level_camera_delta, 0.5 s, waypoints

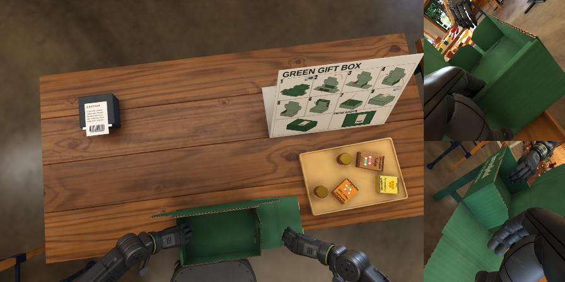R 260 999 -157, -7 95 30, -100 -9 3, 29, tips 12 18 104, 17 60 105, 3 60 105, -10 61 102, -23 62 92. L -107 1032 -157, 15 99 9, -98 16 -11, 25, tips 13 -20 104, 17 -58 105, 4 -58 105, -11 -59 102, -23 -61 92. Base. Camera 1851, 0 99 16, 100 0 0

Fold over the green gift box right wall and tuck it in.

R640535436469524496519t500489500i501510500m500510500r500511500l500511500 L580452506503499515475t502479495i500510498m500504499r500504500l500506500
